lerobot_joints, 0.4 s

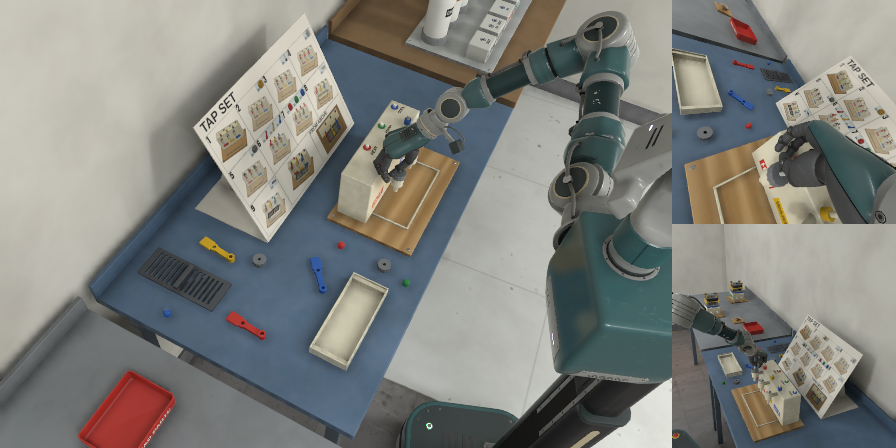R joints 39 109 -77 111 127 -17 -44, 358 -457 980, 1 1 -100, 95 30 1, 0, tips 18 57 116, 29 71 125, 6 71 125, -10 41 64, -21 40 57. Torso joints 800. Base. Camera 470 509 2042, 1 -60 -80, -99 -11 7
{"j1.pos": 38.7, "j2.pos": 109.2, "j3.pos": -76.8, "j4.pos": 110.6, "j5.pos": 126.5, "j6.pos": -16.7, "j7.pos": -44.5, "grip.pos": 0, "thumb_x.pos": 18.1, "thumb_y.pos": 57.4, "thumb_z.pos": 116.1, "index_x.pos": 28.7, "index_y.pos": 70.5, "index_z.pos": 124.5, "middle_x.pos": 5.9, "middle_y.pos": 70.9, "middle_z.pos": 125.4, "ring_x.pos": -10.0, "ring_y.pos": 40.9, "ring_z.pos": 63.6, "little_x.pos": -21.5, "little_y.pos": 39.7, "little_z.pos": 57.0, "t1.pos": 799.6, "forward.pos": 0.0, "left.pos": 0.0, "turn_left.pos": 0.0}

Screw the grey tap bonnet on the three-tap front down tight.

{"j1.pos": 54.0, "j2.pos": 104.7, "j3.pos": -85.7, "j4.pos": 100.4, "j5.pos": 137.2, "j6.pos": -39.2, "j7.pos": -75.7, "grip.pos": 62, "thumb_x.pos": 14.1, "thumb_y.pos": -1.9, "thumb_z.pos": 123.1, "index_x.pos": 26.2, "index_y.pos": 72.9, "index_z.pos": 124.6, "middle_x.pos": 5.8, "middle_y.pos": 73.0, "middle_z.pos": 125.3, "ring_x.pos": -9.9, "ring_y.pos": 40.7, "ring_z.pos": 65.2, "little_x.pos": -20.9, "little_y.pos": 39.2, "little_z.pos": 59.5, "t1.pos": 799.4, "forward.pos": -0.3, "left.pos": 0.1, "turn_left.pos": -0.3}
